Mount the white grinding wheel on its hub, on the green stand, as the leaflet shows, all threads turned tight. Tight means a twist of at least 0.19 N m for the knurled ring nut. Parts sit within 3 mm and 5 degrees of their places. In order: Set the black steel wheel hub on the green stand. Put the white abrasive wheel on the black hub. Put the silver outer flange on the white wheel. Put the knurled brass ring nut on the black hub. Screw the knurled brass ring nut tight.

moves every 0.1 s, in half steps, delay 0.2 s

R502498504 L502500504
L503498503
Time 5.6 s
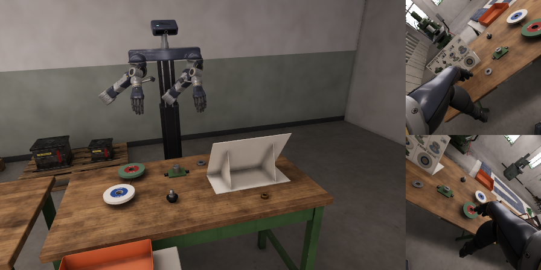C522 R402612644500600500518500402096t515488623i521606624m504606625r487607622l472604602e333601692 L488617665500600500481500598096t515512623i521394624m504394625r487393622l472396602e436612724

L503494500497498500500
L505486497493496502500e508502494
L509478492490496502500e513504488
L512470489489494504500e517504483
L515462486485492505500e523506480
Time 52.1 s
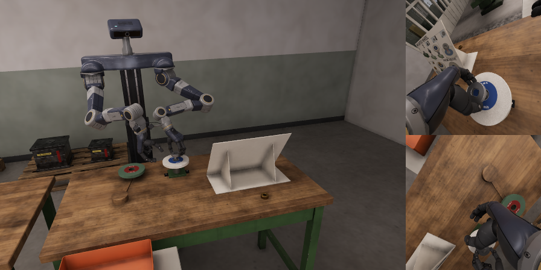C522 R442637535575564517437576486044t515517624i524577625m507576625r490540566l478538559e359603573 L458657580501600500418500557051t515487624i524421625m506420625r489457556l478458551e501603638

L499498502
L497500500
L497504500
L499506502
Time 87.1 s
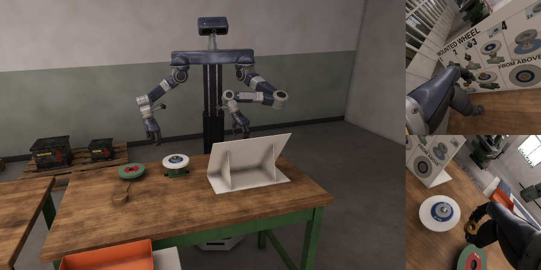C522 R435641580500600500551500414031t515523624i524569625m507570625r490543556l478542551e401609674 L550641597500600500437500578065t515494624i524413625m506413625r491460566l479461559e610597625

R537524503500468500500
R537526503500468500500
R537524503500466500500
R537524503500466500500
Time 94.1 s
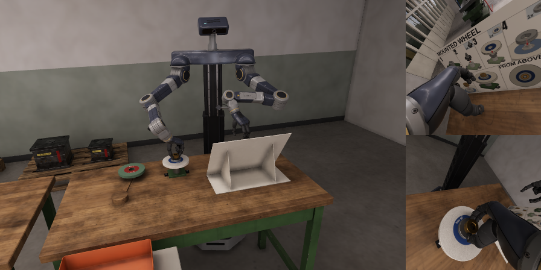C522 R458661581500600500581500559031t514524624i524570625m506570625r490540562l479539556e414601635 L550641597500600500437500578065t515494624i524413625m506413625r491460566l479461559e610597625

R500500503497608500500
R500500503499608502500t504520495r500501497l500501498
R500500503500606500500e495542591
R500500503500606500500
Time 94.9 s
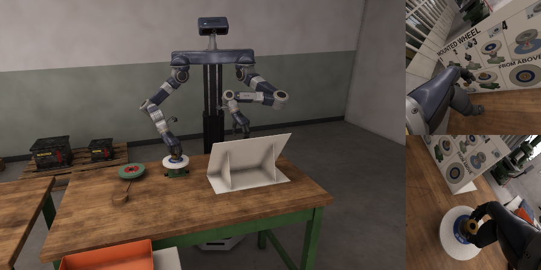C522 R458661581500600501559501419031t515524624i524571625m506570625r491541557l479540552e411620672 L550641597500600500437500578065t515494624i524413625m506413625r491460566l479461559e610597625

R502498501499606502500r500502499
R500498500499606502500
R500498500499588502500e560524465
R500498500499562502500
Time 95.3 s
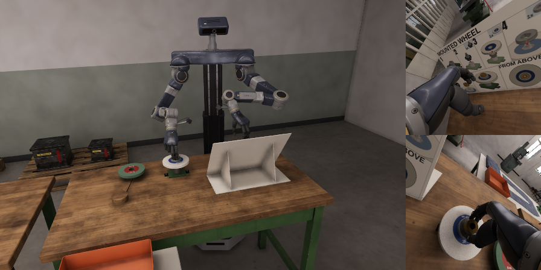C522 R458661581500600501485501401031t515524624i524570625m506570625r490542556l478541551e430633673 L550641597500600500437500578065t515494624i524413625m506413625r491460566l479461559e610597624

R500498500499534502500
R499498502499514502500
hold
hold
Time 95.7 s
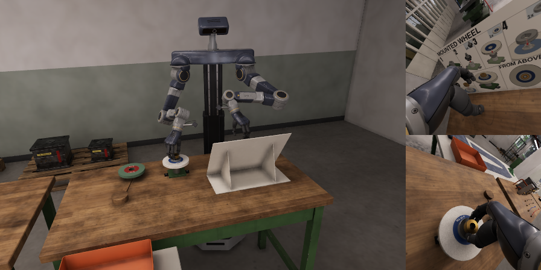C522 R458661581500600500448500415031t514524624i524570625m506569625r490543556l478541551e435634669 L550641597500600500437500578065t515494624i524413625m506413625r491460566l479461559e610597625

R500498500500498500500t503514497i499494499m500494499
R500498500500496500500t501503500i500499500m500499500
R499498502500496500500t500499500i500501500m500501500
R499498502500490500500t500498500i500502500m500502500
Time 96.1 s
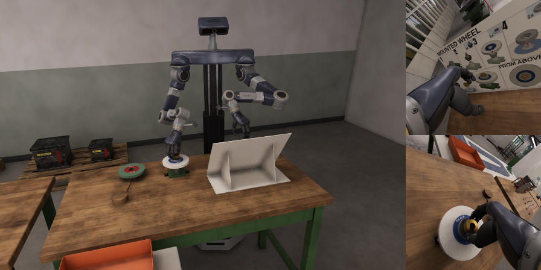C522 R458661581500600500448500415032t515523624i524570625m506569625r490543556l478541551e434634669 L550641597500600500437500578065t515494624i524413625m506413625r491460566l479461559e610597625

R502500501500466500500t500497500i500503500m500504500
R500500503500440500500i500503500e468490530
R499500504500416500500i500501500
R497498503500398500500r500499502l500499502e413454514
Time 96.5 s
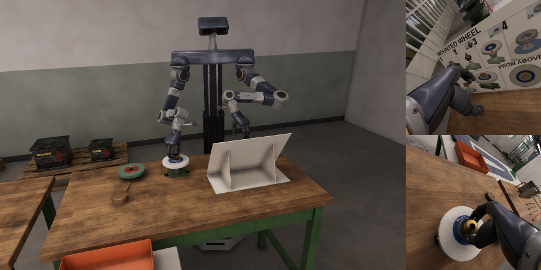C522 R458661580500600501465501406038t515520625i524573625m506573625r490543556l478541551e431633673 L550641597500600500437500578065t515494624i524413625m506413625r491460566l479461559e610597625

R500500503500392500500i500501500r500498506l501498505
R500500503501394498500m500501500r500499505l500499504
R499498502500396497500r500499503
R500496500500398497500r500498504l500500502
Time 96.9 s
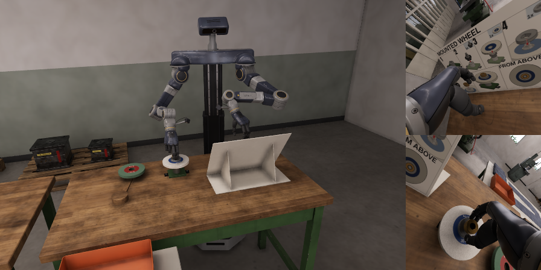C522 R458661581498600501529501404040t515519625i524574625m506574625r490542558l478540553e417625674 L550641597500600500437500578065t515494624i524413625m506413625r491460566l479461559e610597625

R502496501500396497500
R503496500500392497500
R503496500500390497500r500500502l500500502
R504496501501390498500
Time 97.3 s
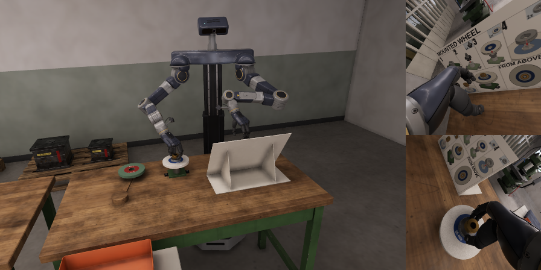C522 R457661581499600500592501461041t515519625i524575625m506575625r490539564l478540557e406609657 L550641597500600500437500578065t515494624i524413625m506413625r491460566l479461559e610597625

R504496501500390500500r500501501e537450391
R502498501500388500500t500502500i500499500m500498500r500501501l501499502
R502498501500388500500t500506500i500496500m500495500
R503498503500390500500m500495500e565458416
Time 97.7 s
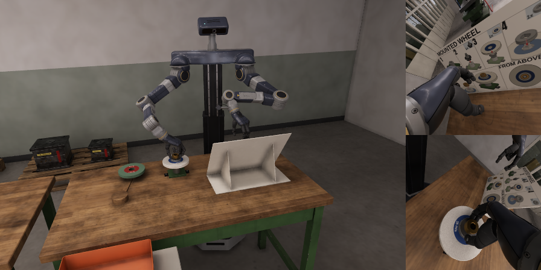C522 R457661581500600500591500542041t515519625i524575625m506575625r490540565l478540558e413600635 L550641597500600500437500578065t515494624i524413625m506413625r491460566l479461559e610597625

R500498503499402502500t500505500i500496500m500495500
R500498503499420502500t500500499i500496501m500499500
Rt500506499i499498500m500497499l500500499
R499500502502510501500t500515496i499494498m500493497r500500497l500500498
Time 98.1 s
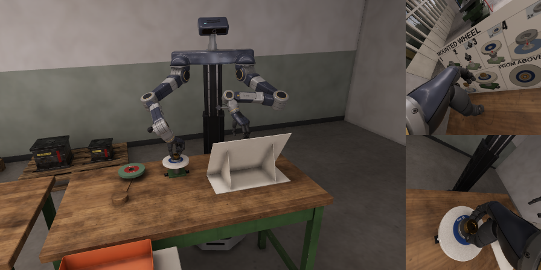C522 R458661580501600499536500593034t516522625i524572625m506571626r490540566l479539560e424593621 L550641597500600500437500578065t515494624i524413625m506413625r491460566l479461559e610598624

R497500503500554500500t501523494i499491497m500490496l501500497e477510520
R499500504500586500500t502522494r500500497
R499498504500602500500i499490498m500489497r500500497l501501497
R499498504500606500500t504521494r500500497e441538579
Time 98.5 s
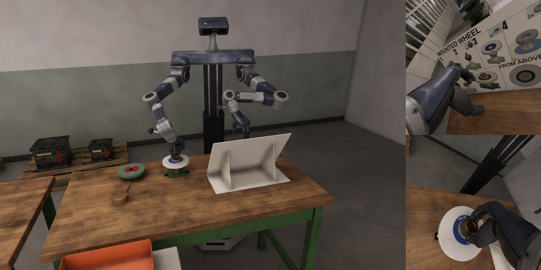C522 R458661580500600500550500586031t514524624i524570625m506570625r490540564l479539558e420595626 L550641597500600500437500578065t515494624i524413625m506413625r491460566l479461559e610597625

R499498504500606500500r500500497l500500498
R500500503498606499500r500500497l500500498e454542595
R500500503498606499500
R500500503500606500500t504521494r500501497l500501498
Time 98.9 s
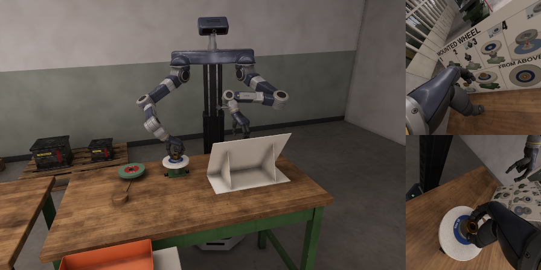C522 R458661580500600500597500525031t514524624i524570625m506570625r490540560l479539555e408604645 L550641597500600500437500578065t515494624i524413625m506413625r491460566l479461559e610597625

R500500503500606500500e489538591
R500500503499604502500
R502500504499602502500t504521494r499501499l500501499
R502500504499600502500
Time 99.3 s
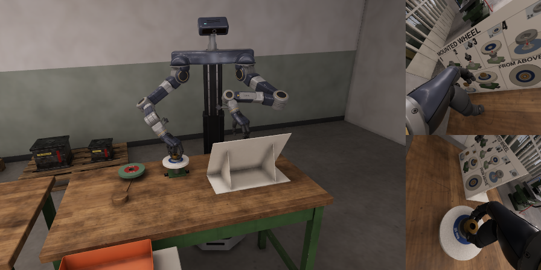C522 R457661581500600501586501449031t515525624i525571625m506570625r491541557l479540553e406612664 L550641597500600500437500578065t515494624i524413625m506413625r491460566l479461559e610598625

R503500503500600500500
R502498501498604499500i498489497r500501499l500501499
R502498501497606500500
R503498500499608502500
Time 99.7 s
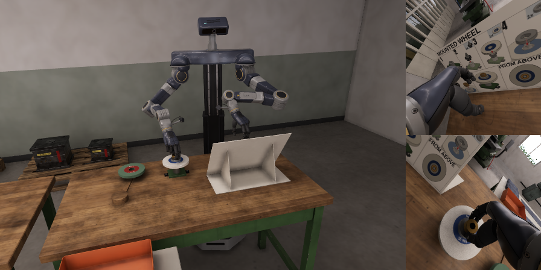C522 R458661581500600501528501404031t515525624i525571625m506570625r490542557l478541552e416625674 L550641597500600500437500578065t515494624i524413625m506413625r491460566l479461559e610598624

R502498501500594503500
R500498500499568502500
R500498500499540502500
Rt504521494i498491498m500491496r500501500
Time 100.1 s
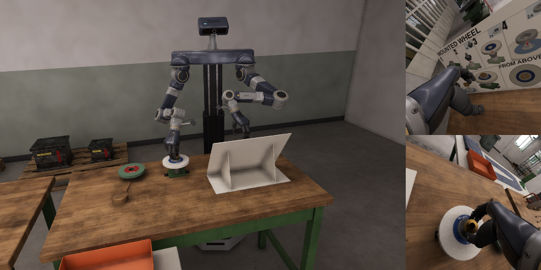C522 R458661581500600501458501409031t515524624i524570625m506569625r490542556l478542551e432634670 L550641597500600500437500578065t515494624i524413625m506413625r491460566l479461559e610597624

hold
hold
Rt501511498i499495499m500495499
R500498500499496502500t499500500i501500500m500500501r500499500
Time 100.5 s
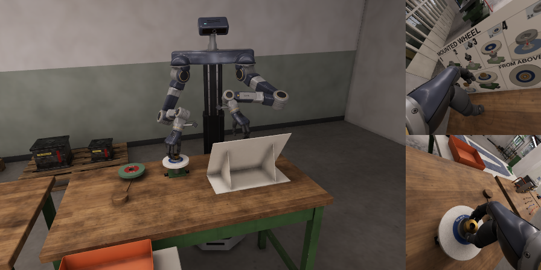C522 R458661581500600501447501415031t516524624i524570625m506569625r490543556l478542551e433634668 L550641597500600500437500578065t515494624i524413625m506413625r491460566l479461559e610597624

Rt499499500i500501500m500502500
R502498501500490500500t499498500i500503500m500503500
R500498503500466500500t500498500i500504500m500504500e480492517
R499498502500440500500t500498500
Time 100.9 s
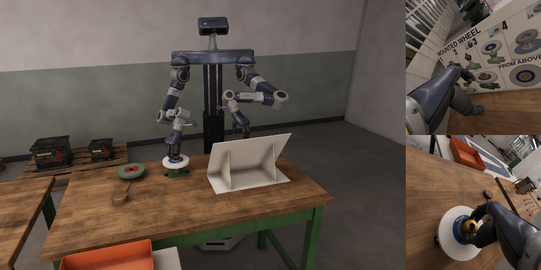C522 R458661581500600500450500414035t515521624i524571625m506571625r490542556l478542551e433634669 L550641597500600500437500578065t515494624i524413625m506413625r491460566l479461559e610597625

R497500503500416500500i500501500e435470528
R500500503501398498500i500499500
R499500504501394498500i500499500m500501500r500499502l500499501
R500498503500396497500r500499506l501498505
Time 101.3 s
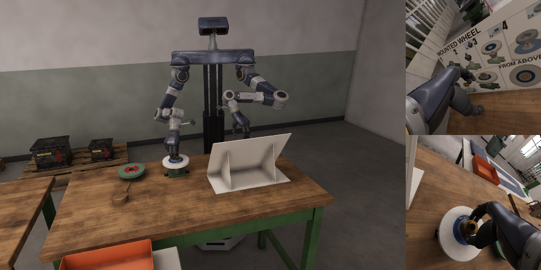C522 R458661581499600501498501400040t515519624i524574625m506574626r490542556l478542551e420627674 L550641597500600500437500578065t515494624i524413625m506413625r491460566l479461559e610598625

R499498502500400497500i500501500r500499506l500499504
R500498500498400499500r500499503l500499503
R500496500498396499500r500500502l500500502
R503494500500392497500r500500502
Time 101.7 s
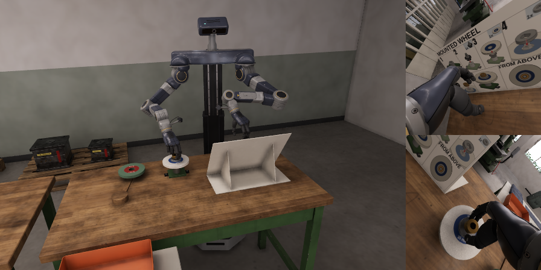C522 R457661581499600501568502427040t515519624i524574625m506575626r490541562l478540555e405612666 L550641597500600500437500578065t515494624i524413625m506413625r491460566l479461559e610597625

R504496501501390498500
R504496501501390498500r500500502l500500502
R503496500501390498500r500500502e540454391
R502498501500390500500t500501500m500499500r500500502l501499503
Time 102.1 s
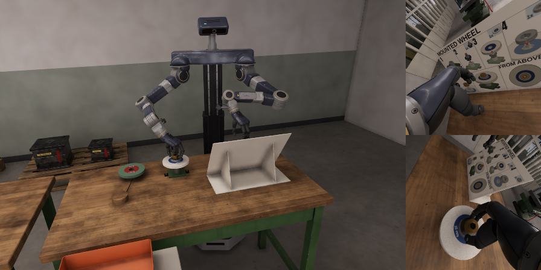C522 R457661581499600500600501500041t515519624i524575625m506575626r490541564l478540557e407604646 L550641597500600500437500578065t515494624i524413625m506413625r491460566l479461559e610597624

R503498503500390500500t500505500i500496500m500494500
R503498503500390500500e569458415
R500498503500400500500t500505500i500496500m500494500
R500498503499416502500t499499500i500496500m500499499
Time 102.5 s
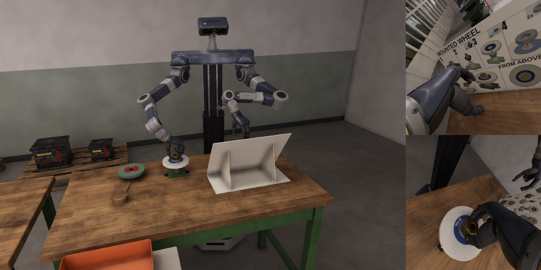C522 R458661581501600500568500574036t515521624i524573625m506572626r490541566l479539560e419595626 L550641597500600500437500578065t515494624i524413625m506413625r491460566l479461559e610597624

R500500503499456502500t500505499i499498500m500497499
R499500502500504500500t500513497i499495499m500493497r500500498l500500498
R497500503500550500500t501520495i499493498m500491497r500500497l500500497e477508517
R497500503500584500500t502516496i499494498m500492497l501500497
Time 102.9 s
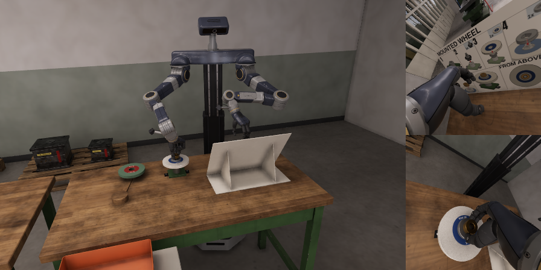C522 R458661581500600500527500596034t515522625i524571625m506570625r490541566l479539560e425592621 L550641597500600500437500578065t515494624i524413625m506413625r491460566l479461559e610597625

R497500503500600500500t503517496i499493498m500491497r500500497l501500497
R499498504500606500500t503518495i499492498m500490497r500500497e440536575
R499498504500606500500t503520495i499490498m500489497l500500498
R499500504500606500500t504521494m499488496r499500497l500500498
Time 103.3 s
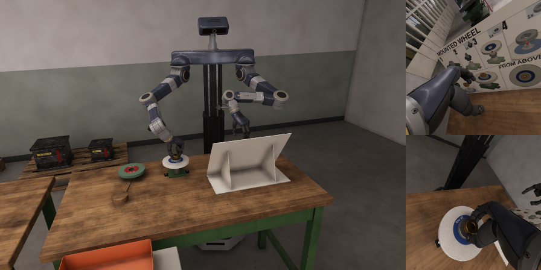C522 R458661580500600500578500562031t514524624i524571625m506570625r491541562l479539556e413598634 L550641597500600500437500578065t515494624i524413625m506413625r491460566l479461559e610597625

R499500504498608499500l500500498e463542600
R499500504498608499500i498490498r500501497l500501498
R500500503500604500500
R500500503499600502500e492528576
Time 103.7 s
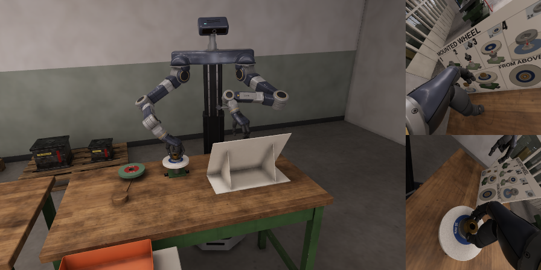C522 R457661581500600500599500488031t515524624i524571625m506570625r490540559l479539554e405607655 L550641597500600500437500578065t515494624i524413625m506413625r491460566l479461559e610597625

R502500504499598502500r499501498l500501499
R502500504500596500500
R502500504498596499500
R502498501497598500500r500501499l500501499
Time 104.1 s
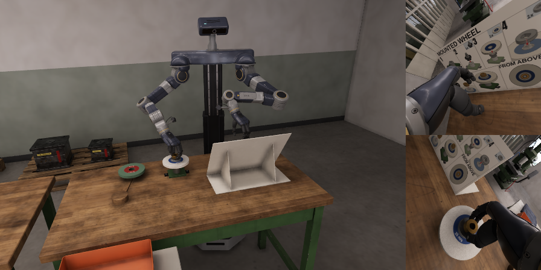C522 R457661581499600501565501424031t516525624i524571625m505570625r490542557l479541552e406614669 L550641597500600500437500578065t515494624i524413625m506413625r491460566l479461559e610598625

R502498501499602502500
R502498501499604502500
R500498500499600502500
R500498500499578502500
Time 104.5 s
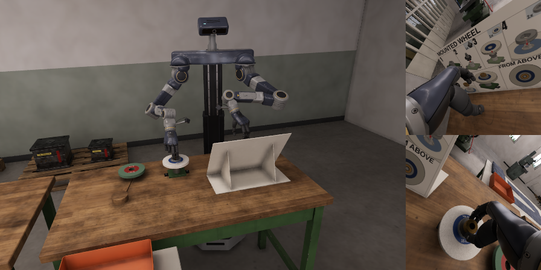C522 R458661581500600501496501400031t516524624i524571625m505569625r490542556l478542551e422629673 L550641597500600500437500578065t515494624i524413625m506413625r491460566l479461559e610598624

R500498500499552502500t501521494m500490497r500501500
R500498500500526500500
hold
R499498502499502502500
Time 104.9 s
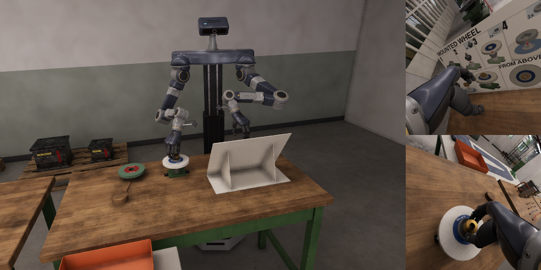C522 R458661581500600501449501414031t515523624i524570625m505569625r490543556l478542551e431633667 L550641597500600500437500578065t515494624i524413625m506413625r491460566l479461559e610598624

hold
hold
R499498502498498499500t502516497i499493499m500493498
R499498502498496499500t500505499i500498499m500498499
